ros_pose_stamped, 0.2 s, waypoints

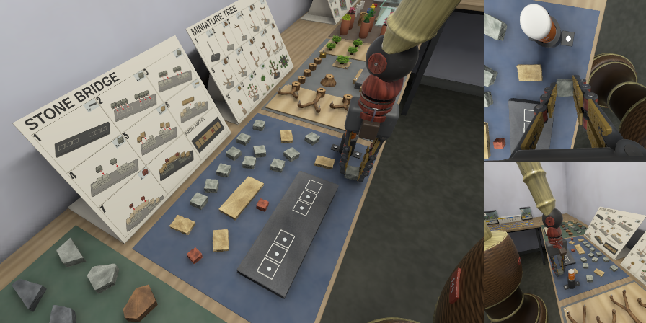R 434 -187 34, 1 -1 -100, -98 -18 -1, 29. Base. Camera 397 365 545, 39 -60 -70, -86 -51 -4
pose: {position: {x: 0.4343, y: -0.1867, z: 0.0340}, orientation: {x: 0.769, y: -0.640, z: 0.006, w: 0.001}}
gripper: {position: 0.0289}
base: {forward: 0.0000, left: 0.0000, turn_left: 0.000}

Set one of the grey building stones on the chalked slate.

pose: {position: {x: 0.4413, y: -0.1593, z: 0.0540}, orientation: {x: 0.764, y: -0.645, z: 0.006, w: -0.003}}
gripper: {position: 0.0226}
base: {forward: 0.0003, left: -0.0005, turn_left: 0.001}
